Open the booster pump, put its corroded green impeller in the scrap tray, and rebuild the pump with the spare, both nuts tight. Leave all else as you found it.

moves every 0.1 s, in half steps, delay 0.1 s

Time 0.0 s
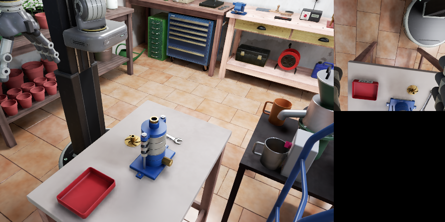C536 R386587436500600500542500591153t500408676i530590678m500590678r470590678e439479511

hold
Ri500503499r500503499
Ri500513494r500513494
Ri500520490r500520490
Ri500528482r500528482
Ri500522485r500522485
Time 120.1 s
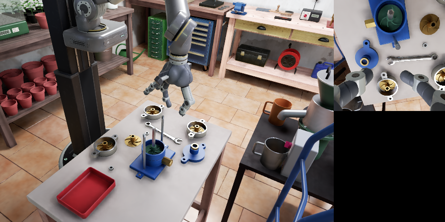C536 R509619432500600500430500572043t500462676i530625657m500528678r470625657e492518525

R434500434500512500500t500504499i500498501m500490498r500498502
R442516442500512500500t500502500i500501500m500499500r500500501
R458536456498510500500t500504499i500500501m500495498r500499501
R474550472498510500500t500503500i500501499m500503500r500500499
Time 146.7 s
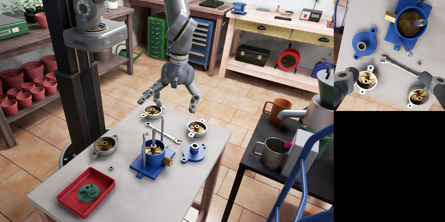C536 R514620437500600500402500522104t500436676i530624657m500562678r470623659e488512524

R564550566500516500500
R560558562500516500500
R558564558500516500500
R554574554500516500500r500503497
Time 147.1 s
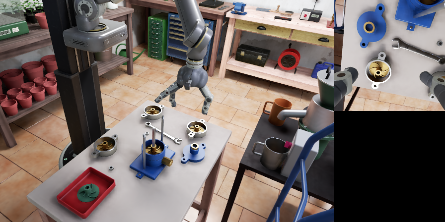C536 R528631451500600500406500534105t500435676i530624657m500563678r470623659e495520534

R546580548500514500500
R536580536500514498500
R524576524500514498500
R512558514500510498500e514544506
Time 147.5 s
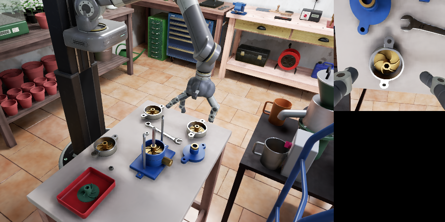C536 R539648462499600500411499545105t500435676i530624657m500563678r470622659e501532540

R506536506
R502516502500502498500
hold
R498500498500500500500
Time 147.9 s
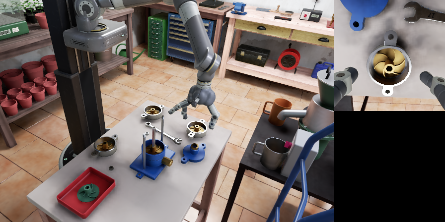C536 R541657464500600500413500550105t500435676i530624657m500563678r470622659e503538540

R500498500
R500500500
R500510500
R498524500
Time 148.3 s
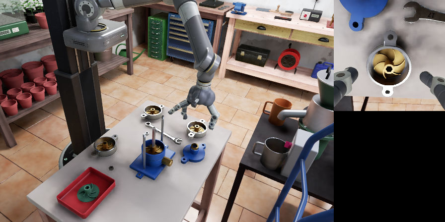C536 R540658463500600500413500550105t500435676i530624657m500563678r470622659e503538540

R498536500
R500540500
R500532500
R500520500t500504500m500496500r500502498
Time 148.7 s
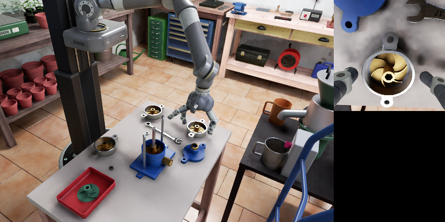C536 R540665463500600500413500550105t500435676i530624657m500563678r470622659e504543539

R500510500t500505500
Rm500496500
Rm500495500
Rt500502500
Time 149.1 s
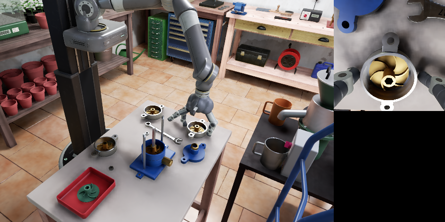C536 R540667463500600500413500550098t500438676i530624657m500559678r470621660e505545538

Rt500502500m500495500
Rt500503500m500495500
Rt500503500m500495500
Rt500504500m500495500
Rm500501500
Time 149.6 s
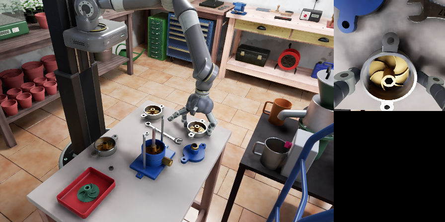C536 R540667463500600500413500550090t500441676i530624657m500554678r470621660e504545538

Rt500505500i500499501m500491499
Rt500517499i500497503m500471496r500499500
Rt500529496i500494505m500454489r500496503
R500498500t500532495i500492506m500451487r500493505
R500488500t500535494i500492506m500450485r500494504
R498474500i500492506r500496503
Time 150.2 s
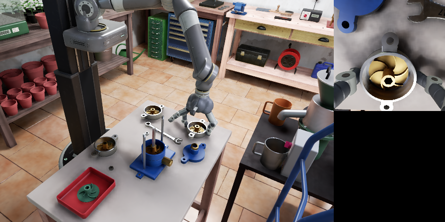C536 R540667463500600500413500550085t500443676i530619661m500551678r470613666e504545538

R498450498i500492505
R494428496i500492505r500501499
R490404490i500492505
R484394484i500493504
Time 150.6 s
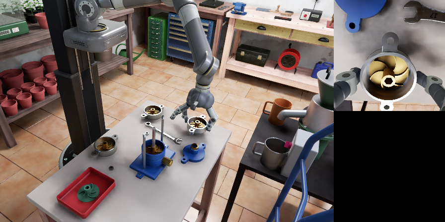C536 R540658463500600500413500550084t500443676i530609668m500551678r470608670e503538540

R478396476i500493504
R470402470i500493504
R462408462
R456414454i500495503r500505497
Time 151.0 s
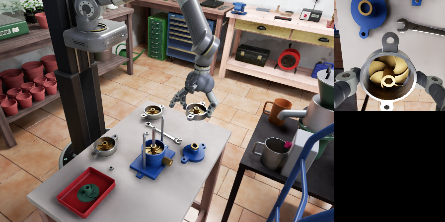C536 R535637458500600500413500550084t500444676i530601672m500551678r470603673e499525540

R448422448i500495503
R444432442
R438442438
R436452434
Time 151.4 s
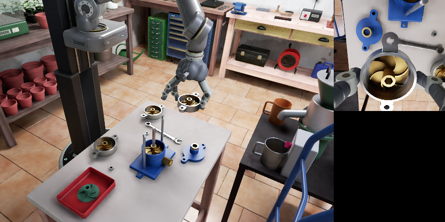C536 R524621447500600500413500550084t500444676i530596676m500551678r470607671e493515534

R432462432
R430472430
R428482428
R428492428
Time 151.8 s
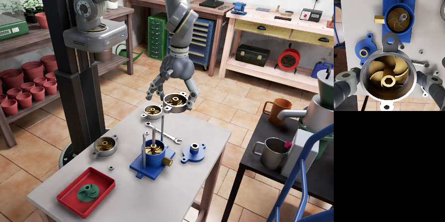C536 R510613432500600500413500550084t500444676i530595677m500551678r470608670e487512523

R436506436
R448516448
R466518466
R482514482e504516484
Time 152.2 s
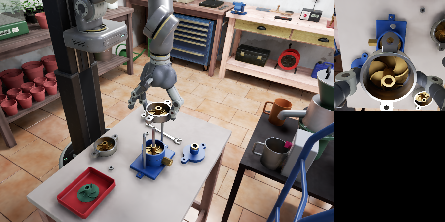C536 R495615418500600501413500550084t500444676i530595677m500551678r470608670e483514511

R492508494e506512496
Re502502502
hold
hold
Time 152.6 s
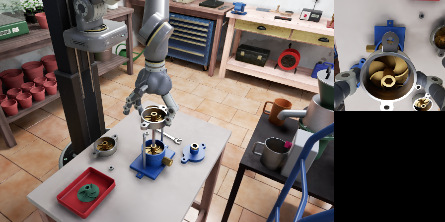C536 R493618416500600500413500550084t500444676i530595677m500551678r470608670e483516508

hold
hold
R500506502
R500516502
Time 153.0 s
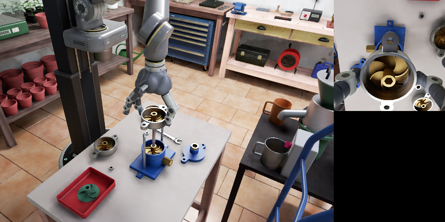C536 R493618415500600500413500550084t500444676i530595677m500551678r470608670e484516509

R502524502
R502522500
R500518500
R498512500
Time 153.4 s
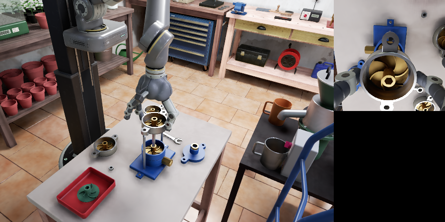C536 R493624416500600500413500550084t500444676i530595677m500551678r470608670e485519508

R498512502
R500514502
R500526502
R500536500
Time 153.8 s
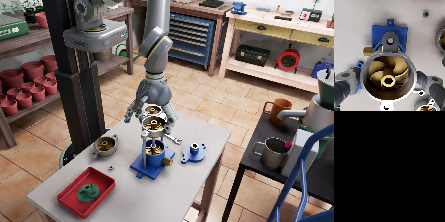C536 R493628416500600500413500550084t500444676i530595677m500551678r470608670e485521507

R500542500
R498542500
R498542502
R500544502
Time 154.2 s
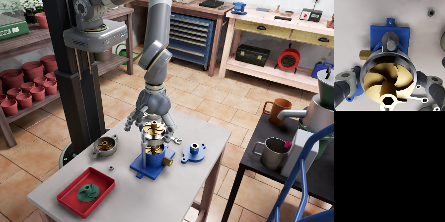C536 R493638416500600500413500550084t500444676i530595677m500551678r470608670e487526505

R500540500
R500534500
R500524502
R500514502
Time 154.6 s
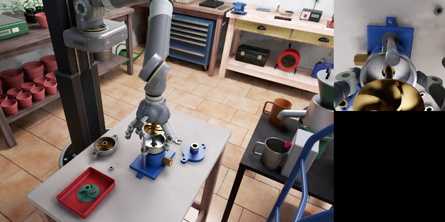C536 R493647416500600500413500550084t500444676i530595677m500551678r470608670e488531503

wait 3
R498498500t500517499m500473496
Rt500501500m500500501
Rt500499500m500501500
R500496500t500498500m500503500
R500488500t500497500m500502500
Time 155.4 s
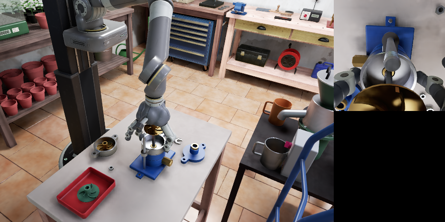C536 R493648416500600500413500550088t500442676i530595677m500553679r470608670e488532502

R500476502t500492500i500509496m500510500r500505497
R500462502500494500500t500491500i500517491m500510500r500510492
R500454500500486500500t500497500i500529481m500498500r500516487
R500452500500478500500t500507500m500497500
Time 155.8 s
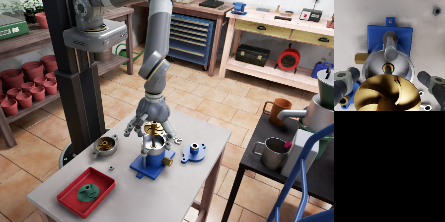C536 R493643416500600500412500548102t500436676i530602673m500561679r470610669e487529504

R500456500500472500500t500507500r500512490
R500458500500468500500t500506500m500496500
R500458500500466500500t500500499
R500458500502466500500t500501500
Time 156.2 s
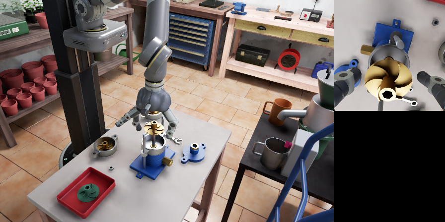C536 R493633416500600499404500529094t500440676i530624657m500558679r470622660e484521505

R500458500502468500500t500502500
R500466500500476500500t500503500
R500478500500484500500t500502500i500499500m500495499r500501498
R500490500t500508500i500497503m500485499r500499501
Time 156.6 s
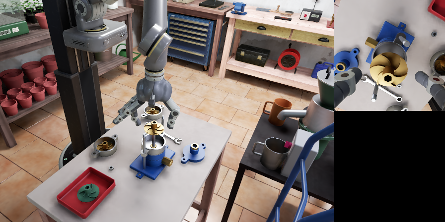C536 R493625416500600500400500507090t500442676i530625657m500555679r470623659e481515505

R500498500500498500500t500501500i500500499m500497500r500502498
R500500500t500501500m500504500r500505496
hold
Ri500505496r500503497
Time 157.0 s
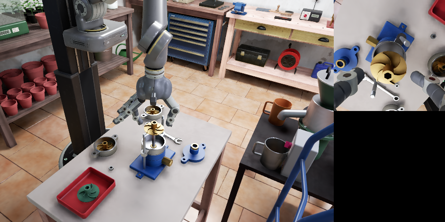C536 R493623416500600500400500503081t500445676i530622660m500549678r470622660e480514505

Rt500506500i500505496m500493500
Rt500512500m500488500
Rm500488500
Rt500512500m500488500
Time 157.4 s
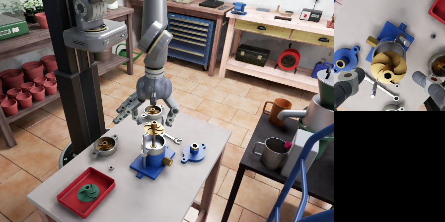C536 R493623416500600500400500503075t500449676i530624658m500547678r470625657e480514505

Rt500512500m500488500
Rt500512500m500488500
Rt500512500m500489500
Rt500503499m500496499r500499501
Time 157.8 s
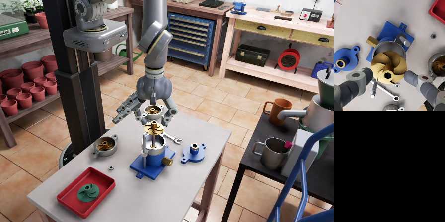C536 R493623416500600500400500503048t500462676i530625657m500533678r470625657e480514505

Rt500502500m500499500r500500501
Rt500502500m500498500
Rt500510498i500498502m500487497r500496503
Rt500505500i500500499m500497500r500499500
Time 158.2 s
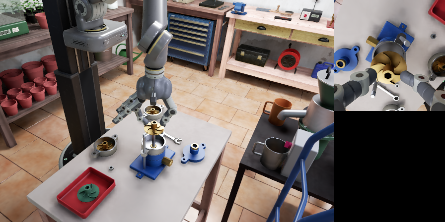C536 R493623416500600500400500503038t500467676i530625657m500528678r470625657e480514505

Rt500506498i500499501m500493498r500500499
Rt500500501i500501499m500505502r500507494
Ri500504497r500508493
Ri500502498r500505496
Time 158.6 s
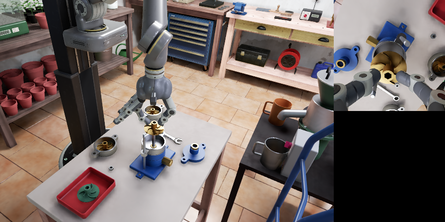C536 R493623416500600500400500503025t500474675i530622659m500521677r470619662e480514505

R500502500r500502498
hold
hold
hold
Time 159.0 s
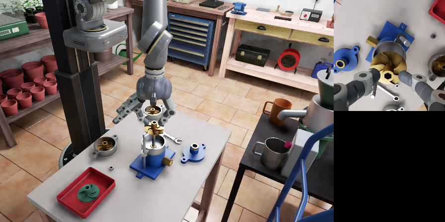C536 R493624416500600500400500503030t500472676i530624657m500525678r470625657e480514505

R500502500
R500510500
R502514500t500505500m500495500
hold
Rt500505500m500495500
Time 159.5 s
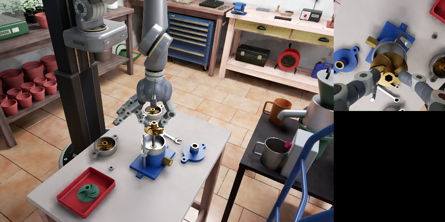C536 R493625416500600500400500503027t500474676i530624657m500524678r470625657e480515505

Rt500505500m500495500
Rt500505500m500495500
Rt500505500m500495500
R498504500t500502499m500497499
R498512500t500508496i500496503m500487494r500496503
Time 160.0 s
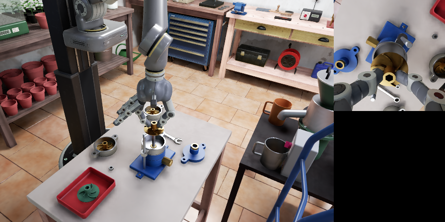C536 R493625416500600500400500503017t500479676i530624657m500519679r470625657e481515505

R498520500t500515493i500493506m500476489r500493506
R500526500t500520492i500493506m500472487r500493506
R500530500t500519492i500492506r500492506
R500534500i500492506r500492506
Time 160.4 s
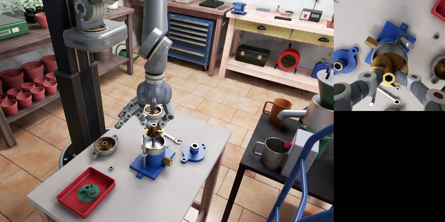C536 R493629416500600500400500503014t500480675i530619662m500517677r470619662e481517504

R498538500i500492506r500492506
R498542500i500492505r500492505
R500544500i500492505r500492505
R500546500i500492505r500492505
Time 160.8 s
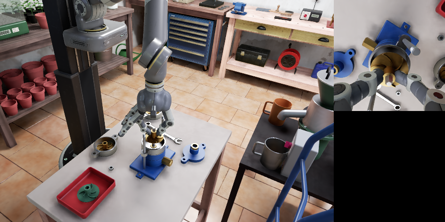C536 R493636416500600500400500503013t500480675i530610669m500517677r470610668e482521502

R500546500i500492504r500492505
R500542500
R498534500
R498526500i500495502
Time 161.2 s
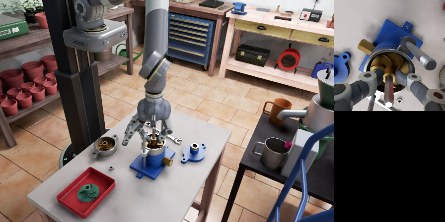C536 R493645416500600500400500503013t500480675i530600674m500517677r470601674e483526500

R498522500
hold
hold
R500512500
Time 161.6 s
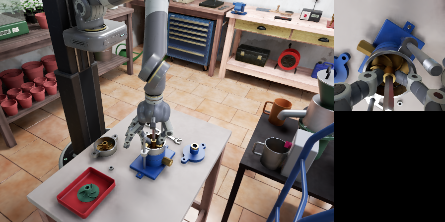C536 R493646416501600499400501503013t500480675i530595676m500517677r470599675e483526500

R498504500t500513495m500479491
R498500500t500505499m500493498
R500498500t500499500m500501500
Rt500498500m500502500
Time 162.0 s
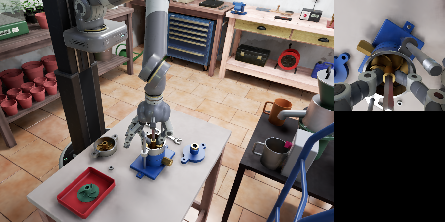C536 R493646416501600500400501503015t500480676i530595676m500517678r470599675e483526500

R500498500t500497499m500503499
R500488500t500497500m500503500
R500472500t500497500
R500450500t500498500i500506497m500502500r500505497
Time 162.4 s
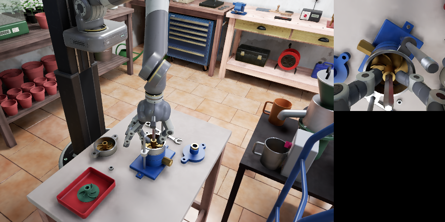C536 R493644416500600500400500503021t500477675i530595676m500521677r470599675e483525500

R500432500i500516491m500502500r500514491
R500426502t500499500i500517491m500502500r500519487
R498428504502502502500t500495501i500516490m500505501
R498434512502506502500t500487501i500514490m500513501r500513490
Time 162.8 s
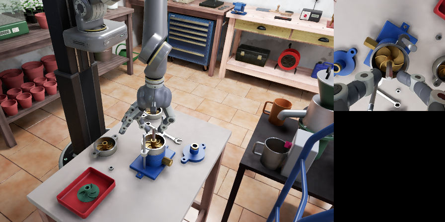C536 R493630416500600500400500503025t500475675i530610668m500523678r470614666e481518503

R498442524500512500500t500479500i500512491m500521500
R498456544500516500500t500474500i500509493m500526500r500506495
R496472560500516500500t500471500m500528500e508466556
R496492580502518500500t500477500m500522500
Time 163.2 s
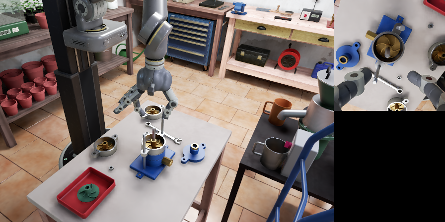C536 R493618423500600499401500513069t500454676i530624658m500546678r470624658e480509511

R496508594502520502500
R494522600500522502500i500501499
R494530598500522500500
R494538596502522500500
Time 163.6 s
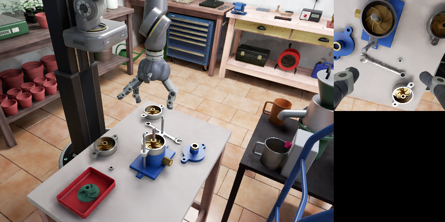C536 R492621444501600499404501529104t500436676i530624658m500563678r470624657e482503527

R492544594502524502500
R494548592500524502500
R494550592500522502500i500502498
R494554588502522500500
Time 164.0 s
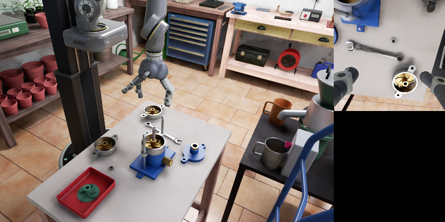C536 R490631464500600499411501545105t500435676i530623658m500563678r470624657e484501541

R494558586502522500500
R494562582500522500500
R496566578500522500500
R496566568500520502500
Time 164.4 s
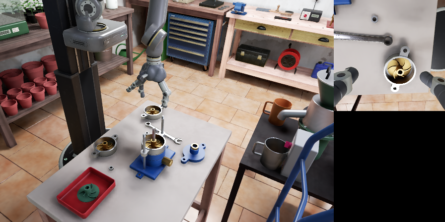C536 R489644483500600499420501560105t500435676i530623659m500563678r470624657e488504552

R496564552502518500500
R496550534502512500500
R498532516500508500500
R500514506
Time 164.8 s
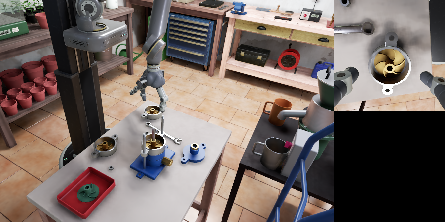C536 R488656493500600500428500569105t500435676i530623659m500563678r470624657e492511557

hold
hold
R500512498
R500526498
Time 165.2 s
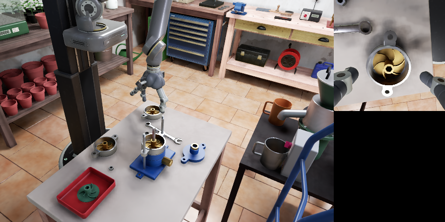C536 R488658493500600500428500570105t500435676i530623659m500563678r470624657e493512557

R500536500
R500538500
R498532500
R500522500t500504500i500502498m500496500
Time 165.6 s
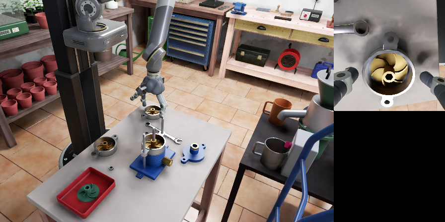C536 R488665493500600500428500570105t500435676i530623659m500563678r470624657e496518554

Rt500505500
R500502500m500495500
Rm500495500
Rm500495500
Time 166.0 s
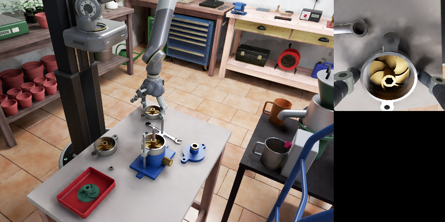C536 R488667493500600500428500570097t500439676i530622659m500559678r470624657e498520553

Rt500502500m500495500
Rt500503500m500495500
Rt500503500m500495500
Rt500503500m500500499
Rt500504500m500492500
Rt500516499i500499500m500473496r500494505
Rt500528496i500496504m500456490r500493506
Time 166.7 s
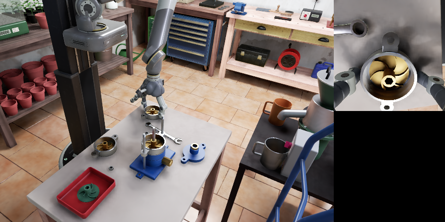C536 R488667493500600500428500570089t500442676i530622659m500554678r470624657e498520553

Rt500532495i500493506m500451487r500493506
R500498500t500535494i500493505m500450486r500492506
R500488500i500493505r500492506
R500474498i500493505r500492506
